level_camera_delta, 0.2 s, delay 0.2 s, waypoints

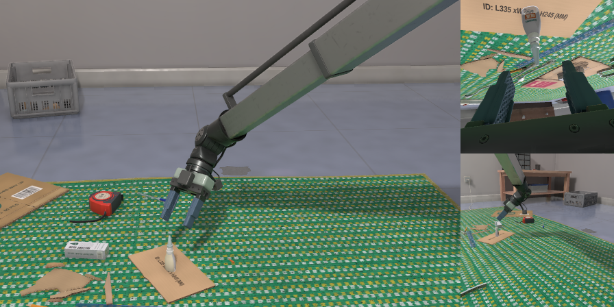R -121 668 1211, -36 73 -58, 84 0 -54, 60. Camera 806, 1 38 93, 100 -2 0

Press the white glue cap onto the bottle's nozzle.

R518424529500500501534
